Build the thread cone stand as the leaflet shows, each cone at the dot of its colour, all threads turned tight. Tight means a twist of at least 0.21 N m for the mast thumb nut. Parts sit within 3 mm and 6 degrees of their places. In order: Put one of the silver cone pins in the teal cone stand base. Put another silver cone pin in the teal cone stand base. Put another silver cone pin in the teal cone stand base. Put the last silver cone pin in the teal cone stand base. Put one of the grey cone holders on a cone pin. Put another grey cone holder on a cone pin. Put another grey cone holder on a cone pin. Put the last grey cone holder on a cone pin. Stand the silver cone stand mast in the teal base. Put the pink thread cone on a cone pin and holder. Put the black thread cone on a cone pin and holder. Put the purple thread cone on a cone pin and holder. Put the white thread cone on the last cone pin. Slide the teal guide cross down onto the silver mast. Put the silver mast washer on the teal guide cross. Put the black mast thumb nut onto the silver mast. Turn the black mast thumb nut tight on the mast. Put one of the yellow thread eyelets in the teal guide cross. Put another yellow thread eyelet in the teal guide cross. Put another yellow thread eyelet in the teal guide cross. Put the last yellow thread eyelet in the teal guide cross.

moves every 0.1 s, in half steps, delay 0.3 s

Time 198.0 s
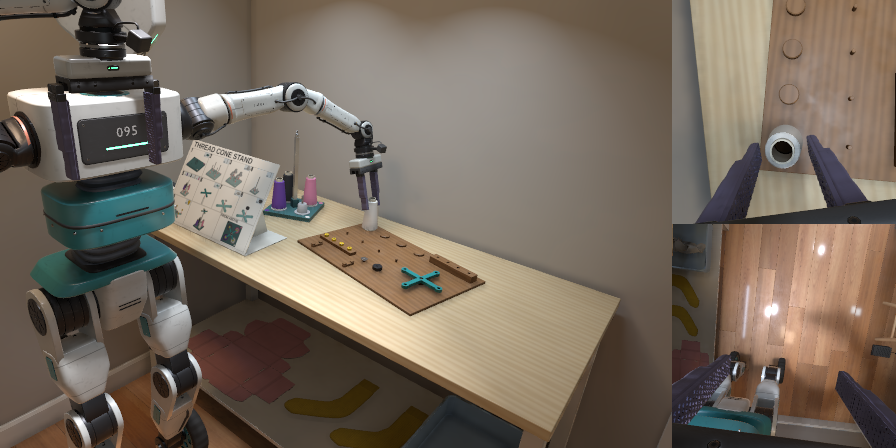C523 R415561444500600500437500422128e341506436 L539650655520597484437500422045e468556627

L500500500500498500490
L500500500500500500500
hold
hold
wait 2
L500470500
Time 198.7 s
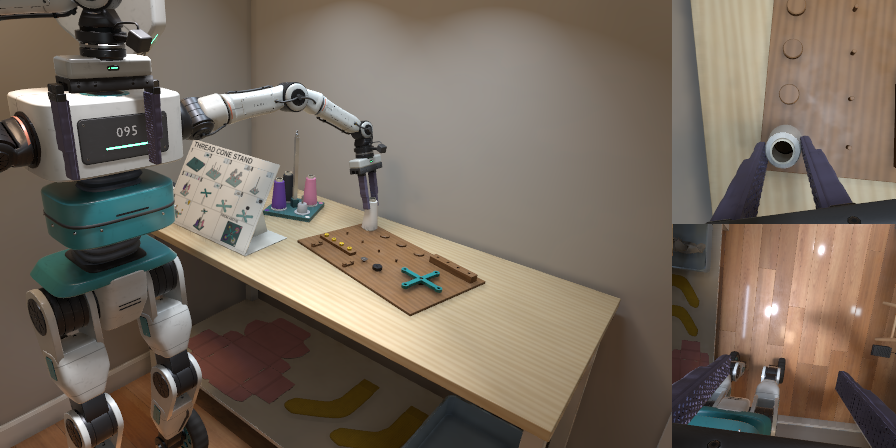C523 R415561444500600500437500422128e341506436 L539650655520597484438500422041e468556627

L498444500500504500500
L484440502500522500500
L464454511500542500500
L452470515500556500500
L446484515500564502500
L444488515500566502500
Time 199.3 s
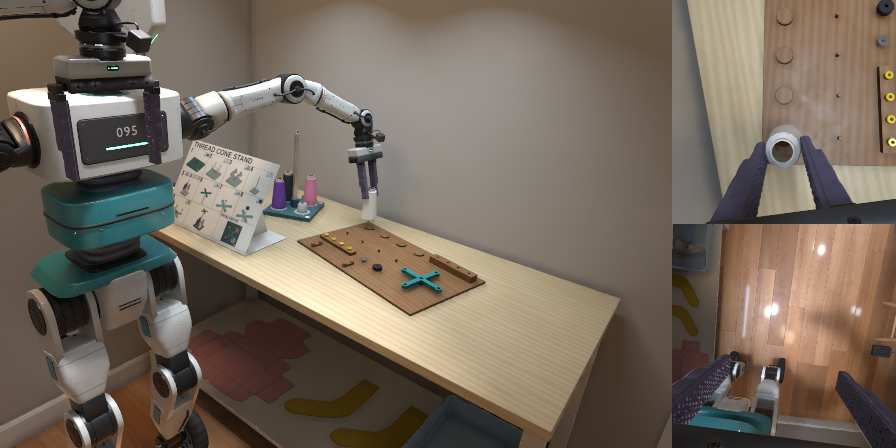C523 R414561443500600500437500422128e341506436 L536640655518597482429500430041e467550626

L442488517500568500500
L442488517500568500500
L442488517500566500500
L442488519500566500500
L442488519500568500500
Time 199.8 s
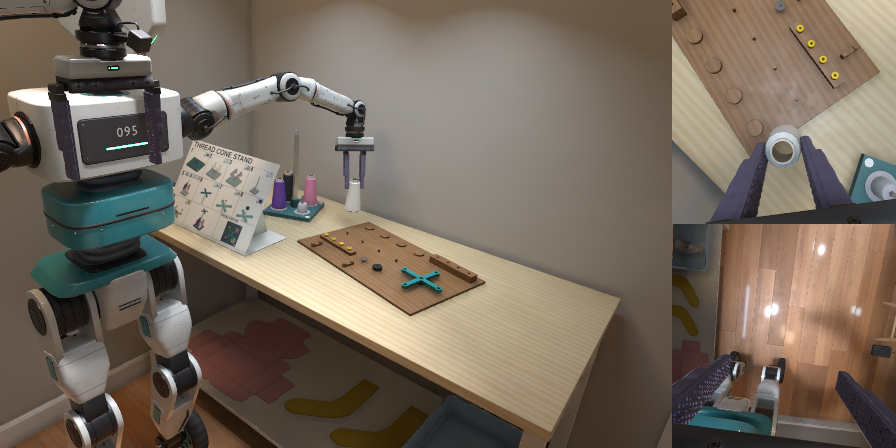C523 R415561444500600500437500422128e341506436 L521635660504597475401500485041e462549631

L442488519500568500500
L442486521500568500500e496474496
L444486521500568500500
L444488521500568500500
L444488521500566500500
